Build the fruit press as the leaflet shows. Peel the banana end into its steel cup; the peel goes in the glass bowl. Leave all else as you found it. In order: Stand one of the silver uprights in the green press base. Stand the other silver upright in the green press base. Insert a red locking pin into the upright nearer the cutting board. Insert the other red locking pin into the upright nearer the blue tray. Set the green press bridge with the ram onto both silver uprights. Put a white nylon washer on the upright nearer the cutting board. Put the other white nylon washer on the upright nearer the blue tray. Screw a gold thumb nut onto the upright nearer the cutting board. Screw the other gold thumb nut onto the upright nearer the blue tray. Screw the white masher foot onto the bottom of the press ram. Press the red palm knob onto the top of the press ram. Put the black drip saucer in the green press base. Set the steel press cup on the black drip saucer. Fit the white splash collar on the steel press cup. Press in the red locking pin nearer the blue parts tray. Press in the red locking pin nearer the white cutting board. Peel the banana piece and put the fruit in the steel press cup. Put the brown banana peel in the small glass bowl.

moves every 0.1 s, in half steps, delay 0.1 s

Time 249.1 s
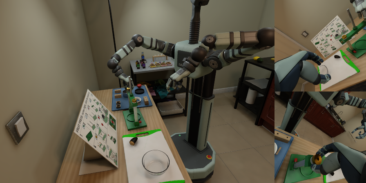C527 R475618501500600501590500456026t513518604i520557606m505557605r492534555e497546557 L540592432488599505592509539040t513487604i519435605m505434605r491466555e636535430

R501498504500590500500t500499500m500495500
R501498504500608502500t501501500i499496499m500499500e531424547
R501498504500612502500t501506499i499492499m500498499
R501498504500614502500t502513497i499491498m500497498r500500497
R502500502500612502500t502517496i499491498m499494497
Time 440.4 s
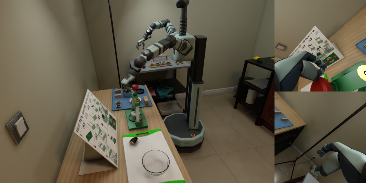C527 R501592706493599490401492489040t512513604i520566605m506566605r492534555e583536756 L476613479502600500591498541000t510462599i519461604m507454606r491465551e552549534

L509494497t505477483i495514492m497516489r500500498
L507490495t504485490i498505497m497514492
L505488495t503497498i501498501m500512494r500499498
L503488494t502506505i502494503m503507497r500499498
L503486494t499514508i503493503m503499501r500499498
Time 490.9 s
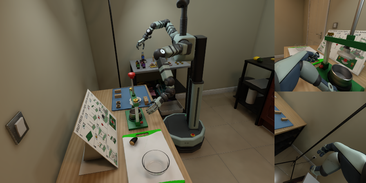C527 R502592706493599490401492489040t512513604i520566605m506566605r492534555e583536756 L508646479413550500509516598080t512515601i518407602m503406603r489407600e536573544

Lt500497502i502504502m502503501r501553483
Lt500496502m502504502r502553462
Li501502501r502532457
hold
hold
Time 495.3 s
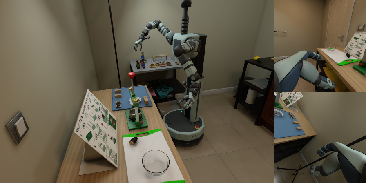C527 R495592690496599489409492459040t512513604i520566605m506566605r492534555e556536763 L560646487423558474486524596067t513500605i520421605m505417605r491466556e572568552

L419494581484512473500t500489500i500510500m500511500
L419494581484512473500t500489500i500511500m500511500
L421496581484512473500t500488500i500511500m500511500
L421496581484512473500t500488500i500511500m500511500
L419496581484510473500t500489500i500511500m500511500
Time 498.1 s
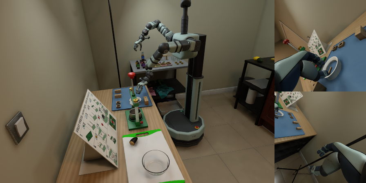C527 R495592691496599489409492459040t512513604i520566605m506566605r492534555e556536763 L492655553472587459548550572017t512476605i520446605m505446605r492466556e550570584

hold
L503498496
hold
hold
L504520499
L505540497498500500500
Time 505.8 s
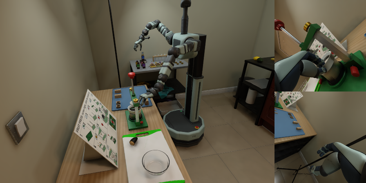C527 R495592690496599489409492459040t512513604i520566605m506566605r492534555e556536763 L495649490456581461562559552001t512466605i521453605m506452606r492464547e565575558

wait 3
L504498499500500502500
L507500495499500506500t502483493i498506497
L507502495499500508500
L504504499
L502506500
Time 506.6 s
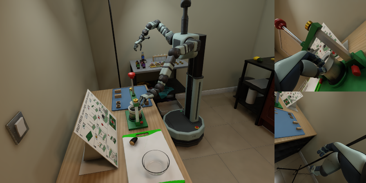C527 R495592690496599489409492459040t512513604i520566605m506566605r492534555e556536763 L495650489453579461560561552001t513466605i520452605m506453606r492464547e566577557

L502506500498500502500
L500504500500500500500
L498502500503500496500
L498502498507500491500
L498500498510500485500
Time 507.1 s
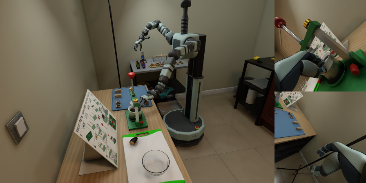C527 R495592690496599489409492459040t512513604i520566605m506566605r492534555e556536763 L495652488455581462561559553001t513466605i520452605m506453606r492464547e566579557

L500500500510500487500
hold
L502498500502500498500
hold
hold
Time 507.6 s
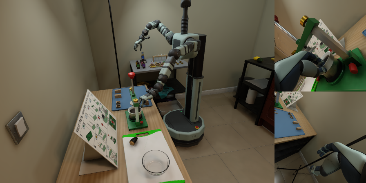C527 R495592690496599489409492459040t512513604i520566605m506566605r492534555e556536763 L495652488460585466565553556001t512466605i520453605m506452606r492464547e566578557

hold
hold
L502500500
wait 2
Lt501488496i499505499m499508496
Lt500496499i500502500m499503499
Lt500501500i500499500m500499500
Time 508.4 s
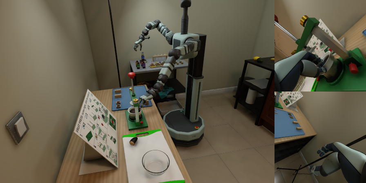C527 R495592690496599489409492459040t512513604i520566605m506566605r492534555e556536763 L495652488460585466564553555001t512467605i520452605m506452606r492464547e566578557

hold
Lm500499500
Lt500501500i500499500
Lt500503500i500497500m500497500
Lt500509499i500492500m500494499r500501502
Lm500494499r500501504
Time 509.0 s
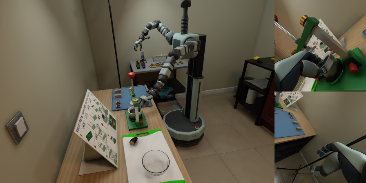C527 R495592690496599489409492459040t512513604i520566605m506566605r492534555e556536763 L495652488460585466565552556008t512470605i520449605m506449606r492464547e566578557

Lt500505500i500496501m499497500r500502505
Lr500501505
Li500502500r500500504
Lr500500503
hold
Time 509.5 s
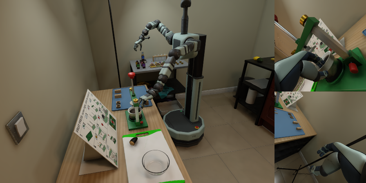C527 R495592690496599489409492459040t512513604i520566605m506566605r492534555e556536763 L495652488460585466564552556019t512476605i520445606m505445606r492466554e566578557

hold
L505490505
L511484508
L516478513
L522480517
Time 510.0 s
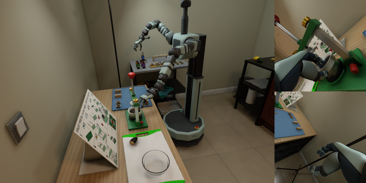C527 R495592690496599489409492459040t512513604i520566605m506566605r492534555e556536763 L497649490460585466564553556018t512476605i520445605m505445606r492466555e566573557

L532482527
L545486535
L551494540
L549504538
L531504525
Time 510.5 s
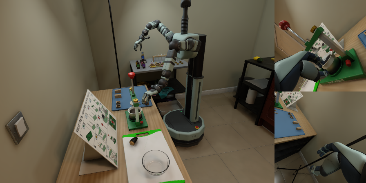C527 R495592690496599489409492459040t512513604i520566605m506566605r492534555e556536763 L506648498460585466564553556018t512476605i520445605m505445606r492466555e567561558

L513502510
hold
hold
Li500499500
Lt513494500i501491501m500496501r500500501
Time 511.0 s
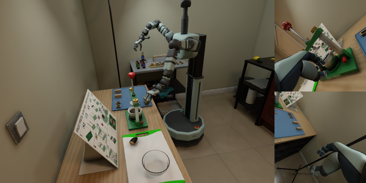C527 R495592690496599489409492459040t512513604i520566605m506566605r492534555e556536763 L508648499460585466564552556019t513476605i520445605m505445606r492466555e567561558

Lt533480493i502469498m500477504r500501513
Lt541465480i502449487m500449497r497479540
Lt530454467i501450480m499439484r494436540
Lt504453462i500465479m498451476r494417516
Lt493468474r496431487
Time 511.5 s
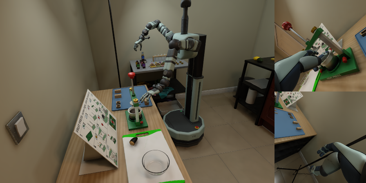C527 R495592690496599489409492459040t512513604i520566605m506566605r492534555e556536763 L508648499460585466564552556032t558430575i522387589m504382596r486412602e567561558

Lt495486487i500496497m499493494r500474487
Lt498499500i497507507m500506506r500495495
Lt498513509i492532521m499540519r501520511
Lt489524512i492559522m500576503r503556510
Lt479534507i496566512m502578470r505577481
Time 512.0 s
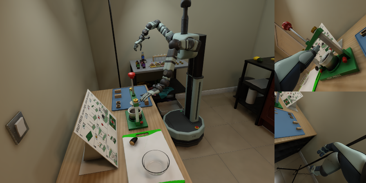C527 R495592690496599489409492459040t512513604i520566605m506566605r492534555e556536763 L508648499460585466564552556000t547426572i515411604m503415606r487407599e567561558

Lt472536496i499545502m502549460r505560460
Lt479526493r503527460
Lt489514495i500508498
Lt495504497i501506498m500501495r500500493
L500500502500502502500t498502499i500503499m500500496r500500497
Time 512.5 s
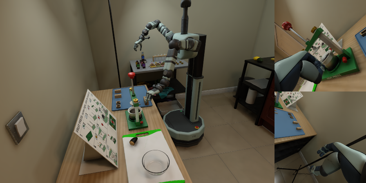C527 R495592690496599489409492459040t512513604i520566605m506566605r492534555e556536763 L508648499460585466564552556000t520461568i514458605m505464566r492467557e567561558

L493510507495510507500i500502500
L484524514492520513500t498502499i500501500
L477538519489528519500
L472542522487534520500
L475540520487532520500
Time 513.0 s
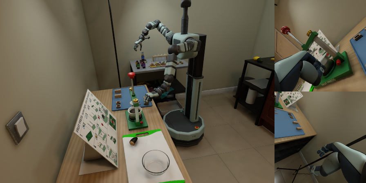C527 R495592690496599489409492459040t512513604i520566605m506566605r492534555e556536763 L502655502444577469567564539000t517463567i514460605m505463563r492467556e565576558

L479532519489528517500
L488518512494516511500
L497504506
hold
hold
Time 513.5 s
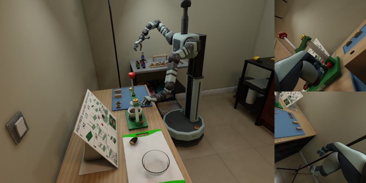C527 R495592690496599489409492459040t512513604i520566605m506566605r492534555e556536763 L499659505435571473565571527000t517463567i514460605m505463563r492467556e566588559

hold
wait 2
L496506499
L490514498500502500500
L486518496
L484512496
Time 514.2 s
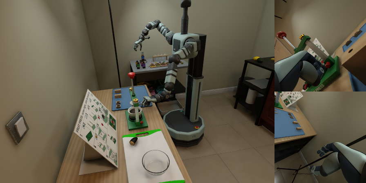C527 R495592690496599489409492459040t512513604i520566605m506566605r492534555e556536763 L497662504434571474566571527000t517463567i514460605m505463563r492467556e568592558

hold
hold
L502498502
L502498502
hold
hold
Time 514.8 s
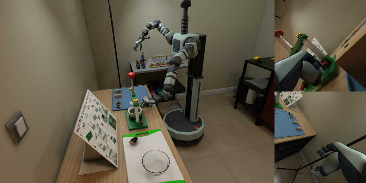C527 R495592690496599489409492459040t512513604i520566605m506566605r492534555e556536763 L495663503434571474566571527000t517463567i514460605m505463563r492467556e568594558

L498496500
L494496499
L492498499
L492498499
L492498499498498500500
L492498499
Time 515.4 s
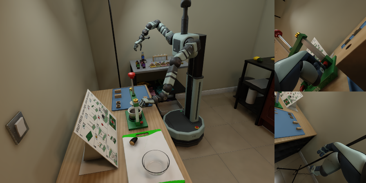C527 R495592690496599489409492459040t512513604i520566605m506566605r492534555e556536763 L493663503434571474566571527000t517463567i515460604m505463563r492467556e569596559

hold
Li499497501
L500496502
Li499496502
L504496503i499495502
L517490507i499494502
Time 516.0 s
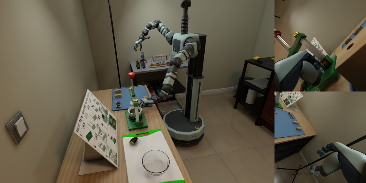C527 R495592690496599489409492459040t512513604i520566605m506566605r492534555e556536763 L492663502435571473566571527000t517463567i515462604m505463563r492467556e569596559

L535478509i499495502
L543456509
L543434507i500501500
L536420505
L530416505
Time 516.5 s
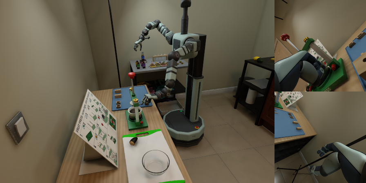C527 R495592690496599489409492459040t512513604i520566605m506566605r492534555e556536763 L501651504435571472565571527000t517463567i514459605m505463563r492467556e564579559

L518424503
L508436501
L504462501
hold
hold
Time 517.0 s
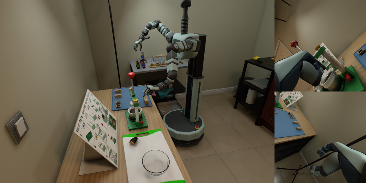C527 R495592690496599489409492459040t512513604i520566605m506566605r492534555e556536763 L503638505435571472566571527000t517463567i515460604m505463563r492467556e563567561

hold
B503503502
L502498502 B511512509
B522525518
B531535525
B534540528
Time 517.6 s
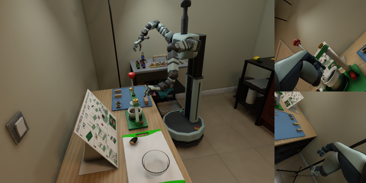C527 R491592680497599488411491456040t512513604i520566605m506566605r492534555e546535749 L505636495436570470564571528000t517463567i515460604m505463563r492467556e562568548

B532537527
B525529521
B514515511
hold
hold
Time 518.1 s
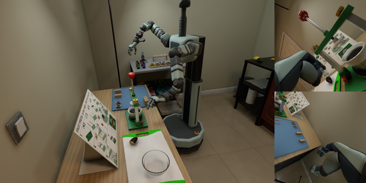C527 R481592649498599489414493449040t512513604i520566605m506566605r492534555e535536731 L509639465438571466562570534000t517463567i515460604m505463563r492467556e562567530

hold
hold
hold
hold
hold
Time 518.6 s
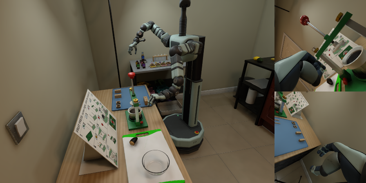C527 R481592651498599489414492450040t512513604i520566605m506566605r492534555e535535730 L509638468438571466562571534000t517463567i515460604m505463563r492467556e562568530

hold
hold
hold
L495524493500496500500
L490550486500494500500
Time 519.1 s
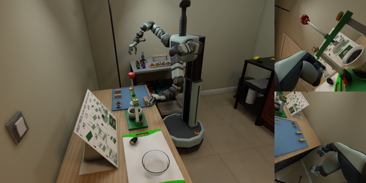C527 R481592652498599488414492450040t512513604i520566605m506566605r492534555e535536730 L509639468438571465562571534000t517463567i515460604m505463563r492467556e563569530

L489570480500490500500
L487576480502490500500
L487572482502490500500
L490560486500490500500
L495534493
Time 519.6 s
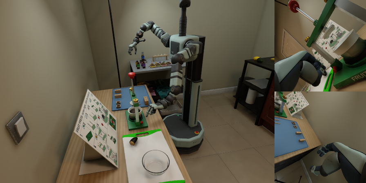C527 R481592652498599488414492450040t512513604i520566605m506566605r492534555e535536730 L505656463441571462559570539000t517463567i515460604m505463563r492467556e567585527

hold
hold
hold
hold
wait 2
L494506501500500502500
